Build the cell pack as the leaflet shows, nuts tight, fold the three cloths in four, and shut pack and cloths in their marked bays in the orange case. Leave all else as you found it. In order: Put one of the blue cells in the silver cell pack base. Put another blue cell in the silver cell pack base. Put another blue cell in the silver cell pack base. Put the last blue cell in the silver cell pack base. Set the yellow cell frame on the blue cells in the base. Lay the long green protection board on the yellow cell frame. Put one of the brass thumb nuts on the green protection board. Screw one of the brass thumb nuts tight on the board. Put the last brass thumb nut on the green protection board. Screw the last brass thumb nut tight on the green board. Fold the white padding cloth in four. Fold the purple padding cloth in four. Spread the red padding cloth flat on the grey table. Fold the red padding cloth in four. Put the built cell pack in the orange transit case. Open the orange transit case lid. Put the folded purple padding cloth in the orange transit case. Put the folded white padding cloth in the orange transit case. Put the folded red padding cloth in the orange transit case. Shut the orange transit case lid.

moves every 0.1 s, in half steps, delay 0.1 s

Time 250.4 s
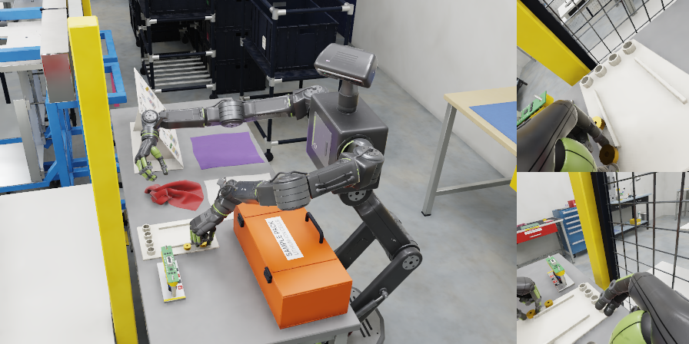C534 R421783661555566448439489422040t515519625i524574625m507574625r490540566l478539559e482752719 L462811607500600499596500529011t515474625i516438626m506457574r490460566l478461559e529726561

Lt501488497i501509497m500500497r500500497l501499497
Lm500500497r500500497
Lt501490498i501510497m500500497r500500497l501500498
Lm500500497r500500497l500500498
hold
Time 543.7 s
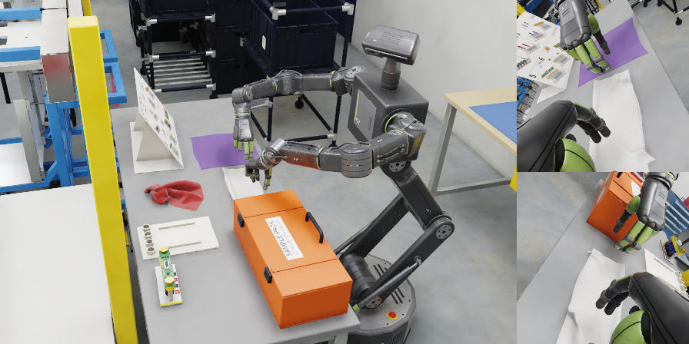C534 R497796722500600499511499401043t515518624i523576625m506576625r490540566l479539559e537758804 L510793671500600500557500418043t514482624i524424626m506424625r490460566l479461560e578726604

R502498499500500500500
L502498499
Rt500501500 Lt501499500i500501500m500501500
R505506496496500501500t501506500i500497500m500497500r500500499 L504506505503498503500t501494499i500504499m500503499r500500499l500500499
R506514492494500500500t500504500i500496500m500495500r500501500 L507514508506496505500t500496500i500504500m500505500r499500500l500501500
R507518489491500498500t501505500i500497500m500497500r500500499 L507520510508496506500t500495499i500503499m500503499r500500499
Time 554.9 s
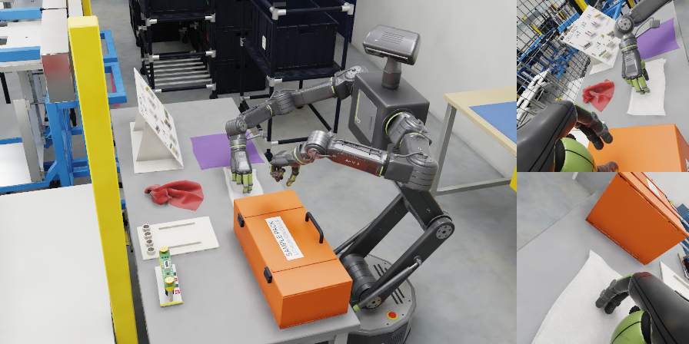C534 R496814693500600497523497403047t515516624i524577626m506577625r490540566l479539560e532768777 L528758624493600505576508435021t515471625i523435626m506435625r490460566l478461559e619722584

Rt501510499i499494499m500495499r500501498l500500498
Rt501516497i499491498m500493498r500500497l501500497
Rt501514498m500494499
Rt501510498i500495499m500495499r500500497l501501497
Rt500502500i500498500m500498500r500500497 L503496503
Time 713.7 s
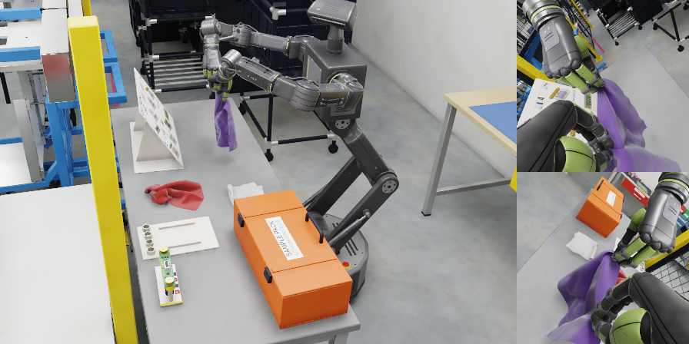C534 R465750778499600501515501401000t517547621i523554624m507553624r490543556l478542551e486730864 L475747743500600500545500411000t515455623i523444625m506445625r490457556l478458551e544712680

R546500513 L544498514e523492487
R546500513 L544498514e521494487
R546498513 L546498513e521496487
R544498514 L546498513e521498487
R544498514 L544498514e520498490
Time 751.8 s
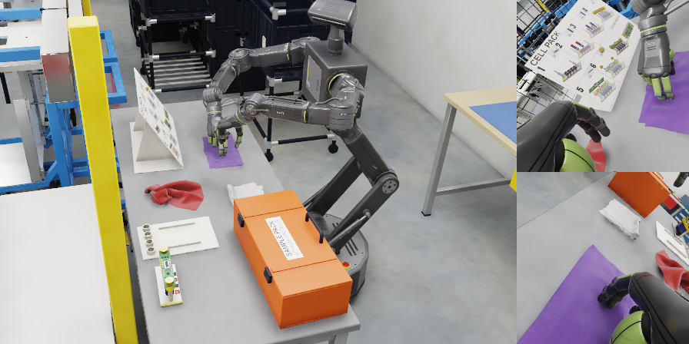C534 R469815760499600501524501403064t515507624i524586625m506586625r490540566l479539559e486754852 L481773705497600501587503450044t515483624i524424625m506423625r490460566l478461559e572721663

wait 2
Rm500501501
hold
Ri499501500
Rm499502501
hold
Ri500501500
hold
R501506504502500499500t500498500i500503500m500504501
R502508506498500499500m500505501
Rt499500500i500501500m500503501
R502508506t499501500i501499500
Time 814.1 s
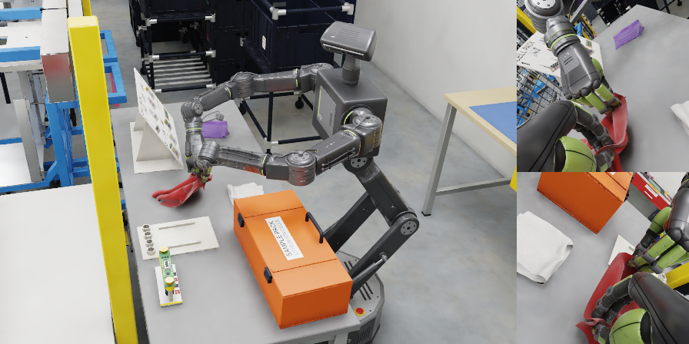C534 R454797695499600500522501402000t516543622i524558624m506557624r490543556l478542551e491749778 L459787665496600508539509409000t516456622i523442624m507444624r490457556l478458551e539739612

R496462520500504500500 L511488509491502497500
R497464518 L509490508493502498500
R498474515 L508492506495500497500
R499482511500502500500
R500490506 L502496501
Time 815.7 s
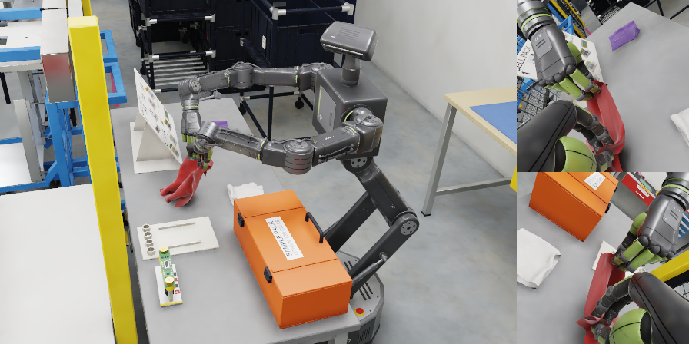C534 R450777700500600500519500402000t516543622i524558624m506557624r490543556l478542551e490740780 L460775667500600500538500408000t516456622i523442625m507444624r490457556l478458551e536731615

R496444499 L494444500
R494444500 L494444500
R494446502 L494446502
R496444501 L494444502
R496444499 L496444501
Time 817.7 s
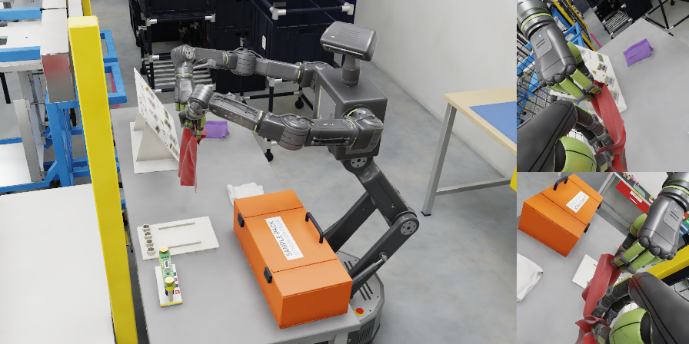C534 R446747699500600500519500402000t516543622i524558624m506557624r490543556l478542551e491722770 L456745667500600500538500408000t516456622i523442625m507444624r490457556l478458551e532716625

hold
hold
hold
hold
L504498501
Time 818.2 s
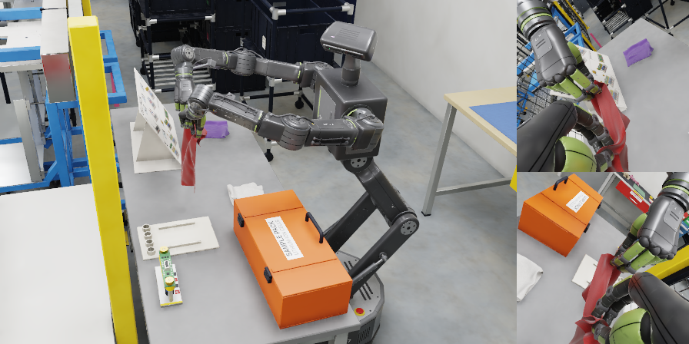C534 R446747699500600500519500402000t516543622i524558624m506557624r490543556l478542551e491722770 L456745667500600500538500408000t516456622i523442625m507444624r490457556l478458551e532716625

hold
hold
hold
hold
hold
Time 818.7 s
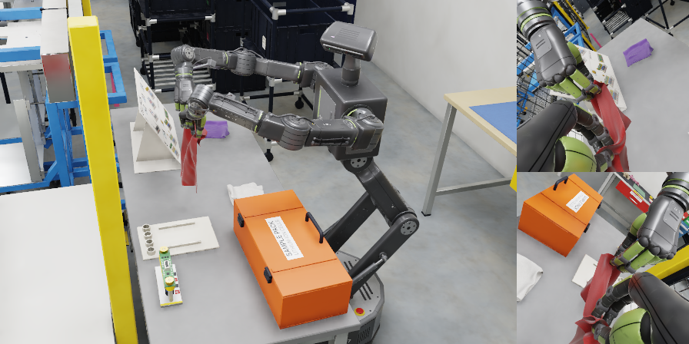C534 R446747699500600500519500402000t516543622i524558624m506557624r490543556l478542551e491722770 L456745667500600500538500408000t516456622i523442625m507444624r490457556l478458551e532716625

hold
hold
hold
hold
hold
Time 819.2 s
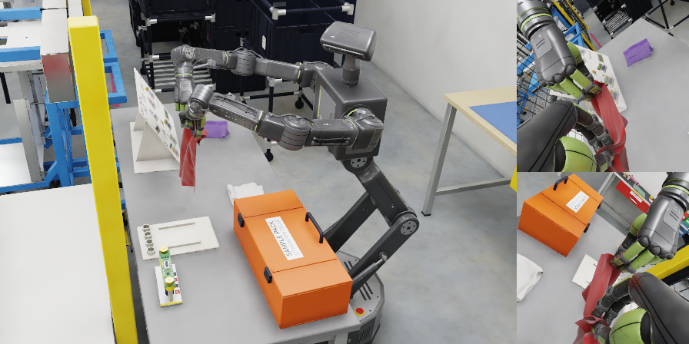C534 R446747699500600500519500402000t516543622i524558624m506557624r490543556l478542551e491722770 L456745667500600500538500408000t516456622i523442625m507444624r490457556l478458551e532716625

hold
hold
hold
hold
hold
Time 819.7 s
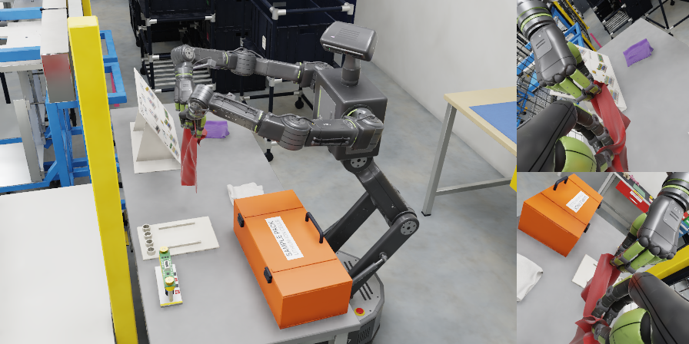C534 R446747699500600500519500402000t516543622i524558624m506557624r490543556l478542551e491722770 L456745667500600500538500408000t516456622i523442625m507444624r490457556l478458551e532716625

hold
hold
hold
hold
hold
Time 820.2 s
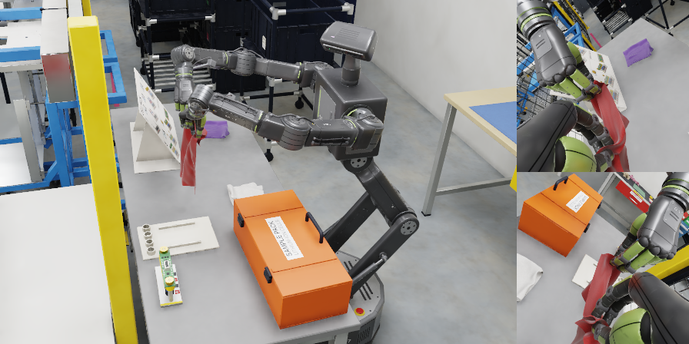C534 R446747699500600500519500402000t516543622i524558624m506557624r490543556l478542551e491722770 L456745667500600500538500408000t516456622i523442625m507444624r490457556l478458551e532716625

hold
hold
hold
hold
hold
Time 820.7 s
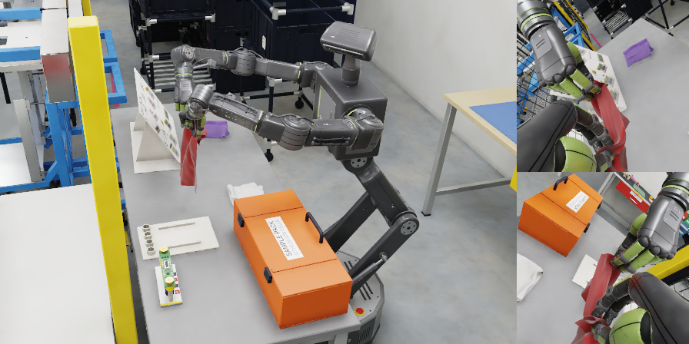C534 R446747699500600500519500402000t516543622i524558624m506557624r490543556l478542551e491722770 L456745667500600500538500408000t516456622i523442625m507444624r490457556l478458551e532716625

hold
hold
hold
hold
hold
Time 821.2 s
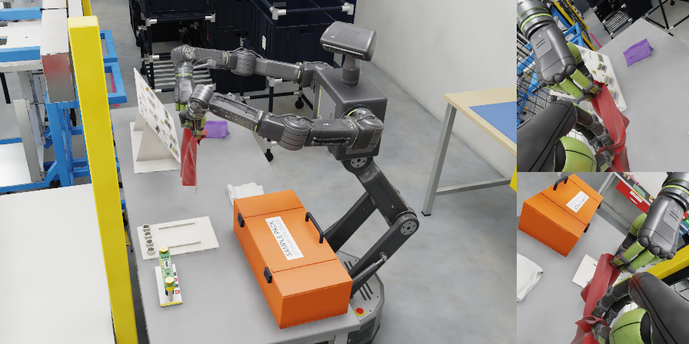C534 R446747699500600500519500402000t516543622i524558624m506557624r490543556l478542551e491722770 L456745667500600500538500408000t516456622i523442625m507444624r490457556l478458551e532716625

hold
hold
hold
hold
B499498500
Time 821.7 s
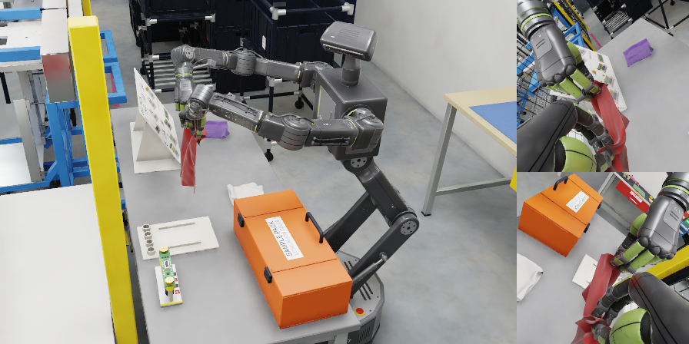C534 R446747699500600500519500402000t516543622i524558624m506557624r490543556l478542551e491722770 L456745667500600500538500408000t516456622i523442625m507444624r490457556l478458551e532716625

B497491500
B493479500
B488466500
R503496518 B484456500
B482449500
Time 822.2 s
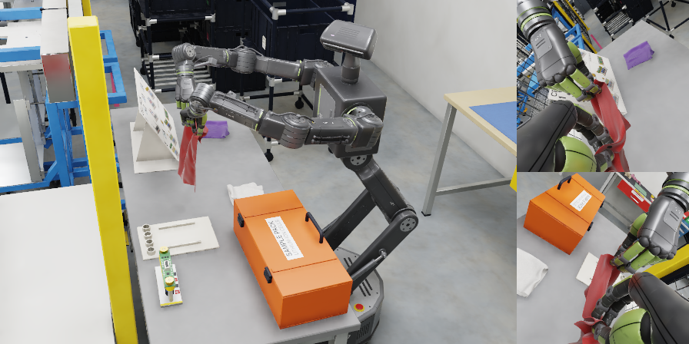C534 R447747706500600501519501402000t516543622i524558624m506557624r490543556l478542551e492722779 L456745674500600501538501408000t516456622i523442625m507444624r490457556l478458551e533716634

L504496505 B480446501
B480445501
B482449501
B485457500
B488466500
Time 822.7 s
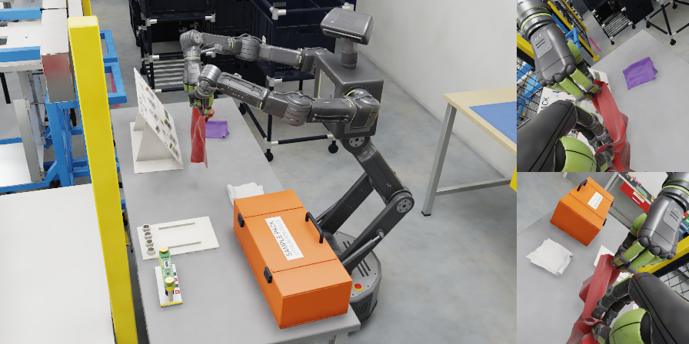C534 R450747739500600500519500402000t516543622i524558624m506557624r490543556l478542551e495722809 L460744707500600500538500408000t516456622i523442625m507444624r490457556l478458551e536716664

B492477500
B496490500
hold
hold
hold
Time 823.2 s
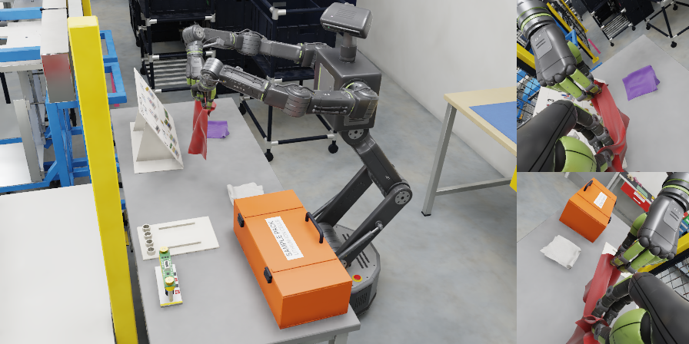C534 R451747750500600500519500402000t516543622i524558624m506557624r490543556l478542551e496722820 L460745718500600500538500408000t516456622i523442625m507444624r490457556l478458551e537716676

hold
hold
R504498507500500500500
hold
R503498497
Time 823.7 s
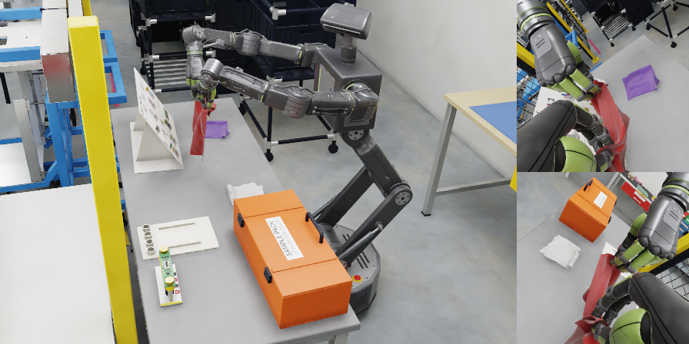C534 R451747750500600500519500402000t516543622i524558624m506557624r490543556l478542551e496722820 L460745718500600500538500408000t516456622i523442625m507444624r490457556l478458551e537716676

hold
R504498501
hold
hold
hold
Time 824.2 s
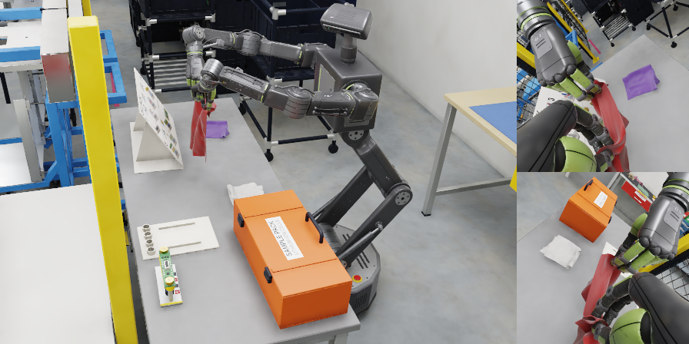C534 R451747749500600500519500402000t516543622i524558624m506557624r490543556l478542551e496722820 L460745717500600500538500408000t516456622i523442625m507444624r490457556l478458551e537716676

R502498501
hold
hold
hold
hold
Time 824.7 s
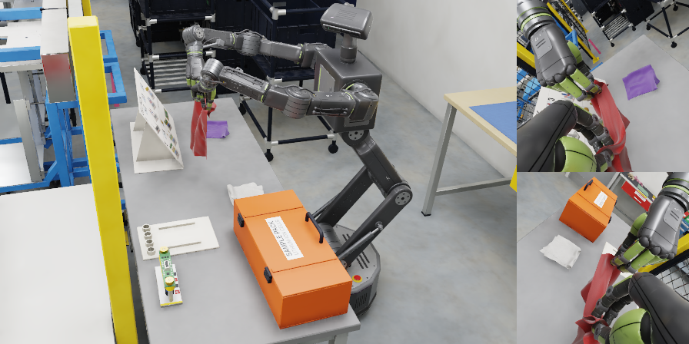C534 R451747749500600500519500402000t516543622i524558624m506557624r490543556l478542551e496722820 L460745717500600500538500408000t516456622i523442625m507444624r490457556l478458551e537716676

hold
hold
hold
hold
hold
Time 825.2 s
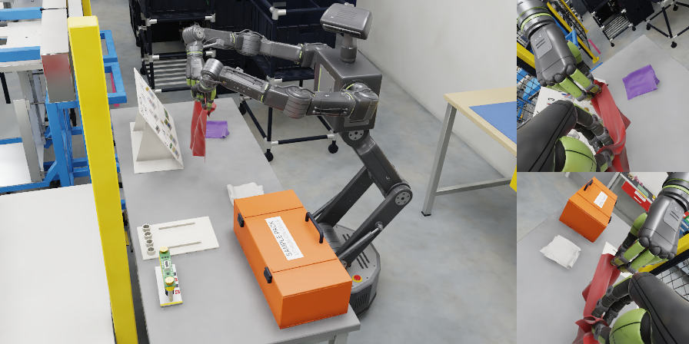C534 R451747749500600500519500402000t516543622i524558624m506557624r490543556l478542551e496722820 L460745717500600500538500408000t516456622i523442625m507444624r490457556l478458551e537716676

hold
hold
hold
hold
hold
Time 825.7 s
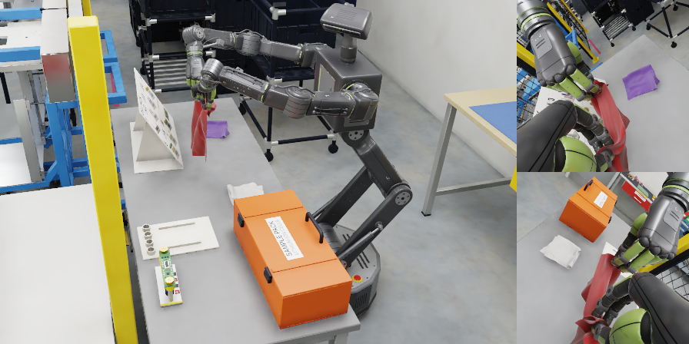C534 R451747749500600500519500402000t516543622i524558624m506557624r490543556l478542551e496722820 L460745717500600500538500408000t516456622i523442625m507444624r490457556l478458551e537716676

hold
hold
hold
hold
hold
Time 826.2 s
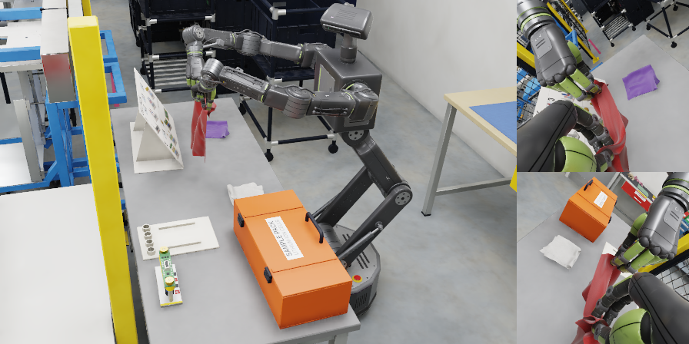C534 R451747749500600500519500402000t516543622i524558624m506557624r490543556l478542551e496722820 L460745717500600500538500408000t516456622i523442625m507444624r490457556l478458551e537716676

hold
hold
hold
hold
hold
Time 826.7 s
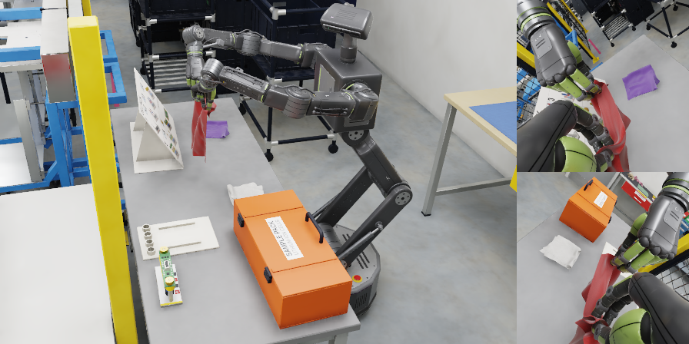C534 R451747749500600500519500402000t516543622i524558624m506557624r490543556l478542551e496722820 L460745717500600500538500408000t516456622i523442625m507444624r490457556l478458551e537716676

hold
hold
hold
hold
R501502502 L500502500
R494508502 L496508499
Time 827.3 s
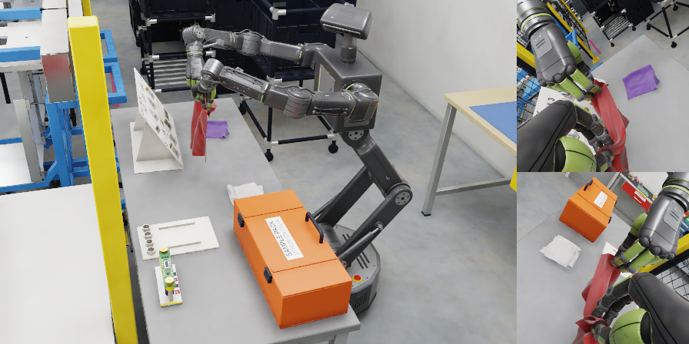C534 R451747749500600500519500402000t516543622i524558624m506557624r490543556l478542551e496722820 L460745717500600500538500408000t516456622i523442625m507444624r490457556l478458551e537716676

R485518500 L487518500
R481526499 L481526499
R477530499 L479532498
R477530499 L479532498
R484532501500502500500 L483532499
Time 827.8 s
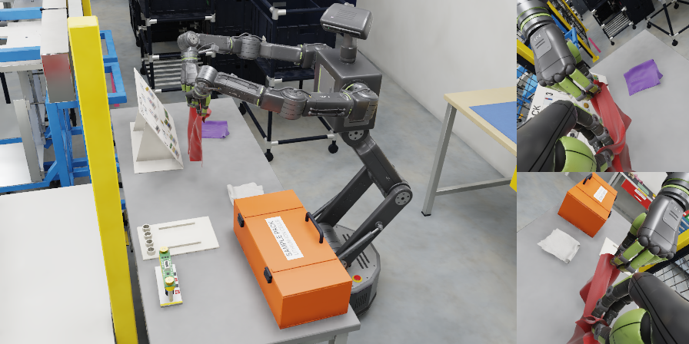C534 R445754749500600500519500402000t516543622i524558624m506557624r490543556l478542551e496724815 L455752717500600500538500408000t516456622i523442625m507444624r490457556l478458551e534719679

R492532502 L490532501
R503534503 L503534503
R514534504 L514534504
R521534508 L520534504
R525532507 L523532506e513512475
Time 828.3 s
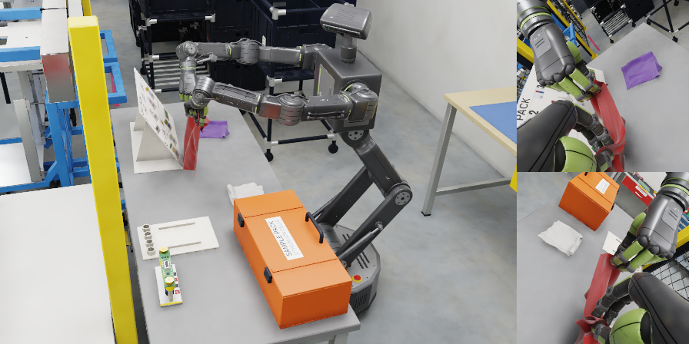C534 R444764749500600500518500402000t516543622i524558624m506557624r490543556l478542551e495730816 L454762717500600500538500408000t516456622i523442625m507444624r490457556l478458551e532725679

R530528508 L530528508
R535524510e500518540 L534522509
R539518511e500514542 L538518509
R541516511e501512539 L541516511
R541514511 L541514511
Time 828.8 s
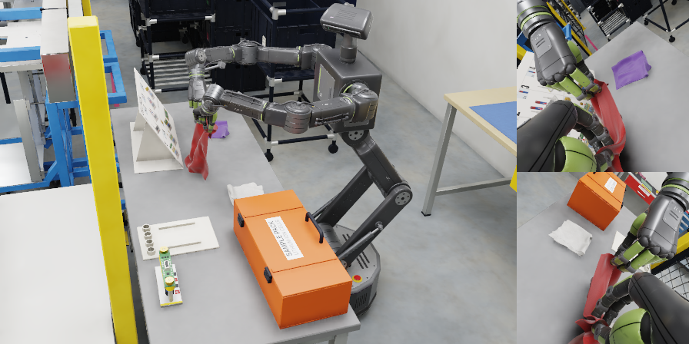C534 R453771752500600501518501402000t516543622i524558624m506557624r490543556l478542551e495736828 L462769719500600500538500408000t516456622i523442625m507444624r490457556l478458551e538727670

R541516513 L541516511
R541516511 L539514511
R541518511 L539516511
R537518512 L539518511
R536520510 L538520509
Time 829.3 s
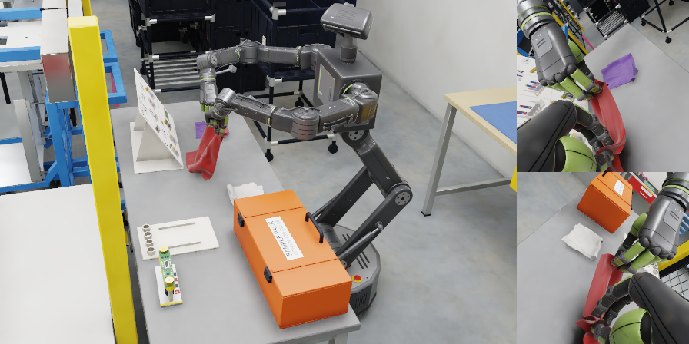C534 R463776754500600501518501402000t516543622i524558624m506557624r490543556l478542551e496739839 L473774722500600500539500408000t516456622i523442625m507444624r490457556l478458551e544729662

R536522508 L536522510
R535524510 L535522510e516506485
R535526510 L534524509e513504488
R534524509 L534524509e513508488
R535524510 L536524508e513510488
